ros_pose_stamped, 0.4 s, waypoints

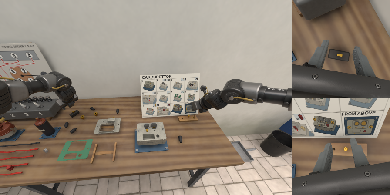R 675 -220 975, 54 24 -81, 40 -92 0, 36. L 625 612 945, 28 52 -81, 88 -48 0, 50. Base. Camera 135 10 1475, 77 9 -63, 12 -99 0
right_pose: {position: {x: 0.6746, y: -0.2202, z: 0.9747}, orientation: {x: -0.931, y: -0.194, z: -0.302, w: 0.063}}
right_gripper: {position: 0.0362}
left_pose: {position: {x: 0.6248, y: 0.6122, z: 0.9450}, orientation: {x: -0.817, y: -0.488, z: -0.265, w: 0.157}}
left_gripper: {position: 0.0497}
base: {forward: 0.0000, left: 0.0000, turn_left: 0.000}

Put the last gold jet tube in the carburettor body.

right_pose: {position: {x: 0.6791, y: -0.2256, z: 0.9549}, orientation: {x: -0.930, y: -0.194, z: -0.305, w: 0.065}}
left_pose: {position: {x: 0.6249, y: 0.6123, z: 0.9451}, orientation: {x: -0.819, y: -0.485, z: -0.264, w: 0.158}}
base: {forward: 0.0000, left: 0.0000, turn_left: -0.001}
